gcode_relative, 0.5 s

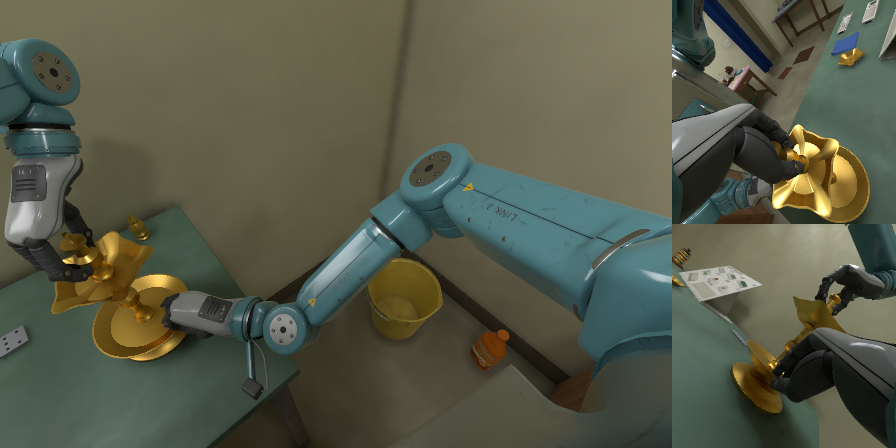R 465 93 61, 45 50 -74, 50 55 67, 0, tips 16 37 123, 21 50 124, 4 51 124. L 515 151 223, 0 0 -100, 93 -37 0, 22, tips 18 -24 125, 22 -59 125, 4 -63 125. Base. Head -28 49. Camera 139 -36 573, 58 -31 -75, -46 -89 0

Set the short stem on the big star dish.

T2 G91 G1 X-1.4 Y-1.3 Z0.3 A0.1 B0.0 C43.0 S41.2
T2 M100 (thumb) -0.9 7.5 -0.7
T2 M100 (index) -0.4 -17.9 -0.7
T2 M100 (middle) 0.0 -7.9 0.2
